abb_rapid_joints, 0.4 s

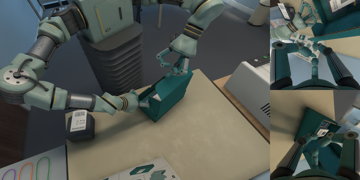R joints 96 47 -130 108 -55 28 105, 443 -123 86, 0 67 -74, 0 74 67, 10, tips 0 1 145, 16 9 108, -16 9 108. L joints 90 21 -72 89 129 -92 5, 522 -39 308, 0 -55 -84, 0 84 -55, 9, tips 0 0 147, 16 -9 108, -16 -10 108. Torso joints 370. Base. Camera 725 -347 704, -48 33 -81, 65 76 -7
T_ROB_R: MoveAbsJ [96.0,46.8,-129.6,107.8,-55.4,28.3,104.6], vmax, fine, tool0;
T_ROB_R: g_MoveTo 10.0;
T_ROB_R: Set_thumb [0.0,1.3,145.3];
T_ROB_R: Set_index [16.5,9.5,108.3];
T_ROB_R: Set_middle [-16.3,9.3,108.2];
T_ROB_L: MoveAbsJ [89.7,21.5,-72.0,89.1,129.1,-91.8,5.4], vmax, fine, tool0;
T_ROB_L: g_MoveTo 9.2;
T_ROB_L: Set_thumb [0.0,-0.3,147.0];
T_ROB_L: Set_index [16.2,-9.0,107.9];
T_ROB_L: Set_middle [-16.4,-9.5,108.0];
Set_torso [370.0];
Set_base [0.0,0.0,0.0];

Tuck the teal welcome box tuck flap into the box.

T_ROB_R: MoveAbsJ [94.9,46.3,-129.7,107.0,-55.5,28.0,104.3], vmax, fine, tool0;
T_ROB_R: g_MoveTo 30.3;
T_ROB_R: Set_thumb [0.0,-31.2,156.3];
T_ROB_R: Set_index [16.9,9.4,107.8];
T_ROB_R: Set_middle [-16.2,9.5,108.0];
T_ROB_L: MoveAbsJ [86.3,18.6,-72.6,86.4,124.7,-89.6,3.3], vmax, fine, tool0;
T_ROB_L: g_MoveTo 9.5;
T_ROB_L: Set_index [16.2,-9.1,107.8];
T_ROB_L: Set_middle [-16.9,-10.0,108.5];
Set_base [0.0,0.2,0.0];
